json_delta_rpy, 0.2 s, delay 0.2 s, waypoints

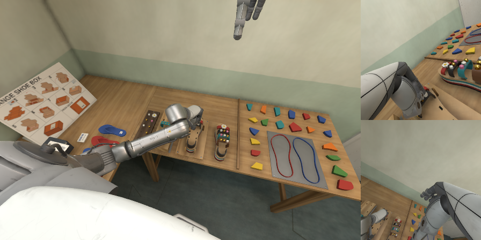R 543 68 623, 0 0 -100, 100 0 0, 104, tips 9 -10 133, 25 112 135, 7 113 135, -11 113 131. L 631 154 92, 17 -14 -98, -95 24 -20, 0, tips 23 -48 87, 18 -52 135, 6 -47 81, -10 -44 72. Base. Head 24 52. Camera 119 31 764, 57 25 -78, 41 -91 0

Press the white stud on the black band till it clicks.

{"right": {"position": {"x": 3.6, "y": 0.8, "z": -1.2}, "rotation": {"roll": 0.0, "pitch": 0.1, "yaw": 0.0}}, "left": {"position": {"x": 1.8, "y": 0.7, "z": 7.6}, "rotation": {"roll": 0.6, "pitch": 1.4, "yaw": 0.0}, "thumb": {"thumb_x": 0.5, "thumb_y": -0.6, "thumb_z": 0.4}, "index": {"index_x": -0.6, "index_y": 0.5, "index_z": -0.1}, "middle": {"middle_x": 0.0, "middle_y": 0.0, "middle_z": -0.1}, "ring": {"ring_x": 0.1, "ring_y": 0.1, "ring_z": 0.3}}, "base": {"forward": -0.2, "left": 0.4, "turn_left": 0.0}}
